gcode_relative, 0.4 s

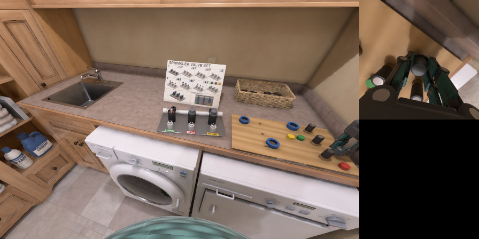R 583 -709 60, 0 0 -100, -99 -12 0, 31. Base. Camera 135 6 557, 76 7 -65, 10 -100 0

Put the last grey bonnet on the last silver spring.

G91 G1 X13.8 Y46.8 Z40.8 A0.1 B0.3 C5.1 S0.2
